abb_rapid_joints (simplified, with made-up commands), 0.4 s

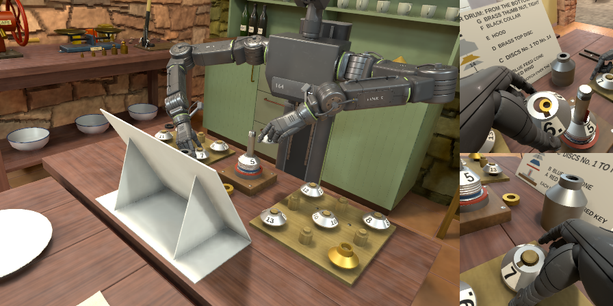R joints 64 70 -91 107 105 -27 4, 458 -198 794, -22 48 -85, 91 42 0, 59, tips 12 -9 104, 13 88 104, 6 37 62, -8 34 55, -18 33 50. L joints 103 54 -108 112 103 -34 33, 488 84 949, -26 -45 -86, -87 49 1, 45, tips 12 -1 105, 13 -78 106, 5 -37 53, -9 -35 47, -18 -35 43. Torso joints 649. Base. Camera 1342 441 1346, -78 -45 -45, -53 84 8
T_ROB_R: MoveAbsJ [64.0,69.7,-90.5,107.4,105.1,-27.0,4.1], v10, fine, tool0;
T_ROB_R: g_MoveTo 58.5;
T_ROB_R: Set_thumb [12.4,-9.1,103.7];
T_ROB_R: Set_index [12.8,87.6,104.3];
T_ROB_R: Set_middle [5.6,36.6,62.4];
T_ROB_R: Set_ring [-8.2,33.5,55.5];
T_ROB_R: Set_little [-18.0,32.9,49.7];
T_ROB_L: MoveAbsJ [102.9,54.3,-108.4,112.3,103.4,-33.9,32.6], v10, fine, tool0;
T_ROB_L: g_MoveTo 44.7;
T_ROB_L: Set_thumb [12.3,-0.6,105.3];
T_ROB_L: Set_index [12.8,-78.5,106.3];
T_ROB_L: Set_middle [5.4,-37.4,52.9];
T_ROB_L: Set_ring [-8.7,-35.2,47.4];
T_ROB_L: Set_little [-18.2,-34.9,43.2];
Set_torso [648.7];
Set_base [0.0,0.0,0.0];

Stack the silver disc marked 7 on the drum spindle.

T_ROB_R: MoveAbsJ [64.0,69.7,-90.6,107.5,104.9,-27.0,4.3], v10, fine, tool0;
T_ROB_R: g_MoveTo 58.4;
T_ROB_R: Set_thumb [12.5,-8.6,103.7];
T_ROB_R: Set_index [12.8,87.8,104.7];
T_ROB_R: Set_middle [5.6,36.6,62.5];
T_ROB_R: Set_ring [-8.2,33.6,55.6];
T_ROB_R: Set_little [-17.6,32.9,48.9];
T_ROB_L: MoveAbsJ [105.6,44.8,-110.3,126.0,55.8,-40.1,100.3], v200, fine, tool0;
T_ROB_L: g_MoveTo 29.3;
T_ROB_L: Set_thumb [13.3,-10.6,105.7];
T_ROB_L: Set_index [13.1,-68.4,107.4];
T_ROB_L: Set_middle [5.4,-36.9,53.6];
T_ROB_L: Set_ring [-8.4,-34.9,47.6];
T_ROB_L: Set_little [-17.7,-34.5,43.2];
